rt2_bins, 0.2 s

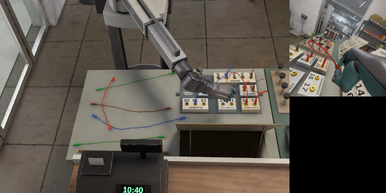R 593 557 143, -23 31 -92, 12 95 29, 0, tips 18 37 104, 19 59 104, 7 33 70, -8 29 65, -17 31 56. Base. Camera 1724 432 1484, -63 -15 -76, -13 99 -9

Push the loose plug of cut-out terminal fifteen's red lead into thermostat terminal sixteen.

0 117 135 128 122 157 121 255 128 128 128 128 128 128 128 128 128 128 128 128 128 128 128 128 128 128
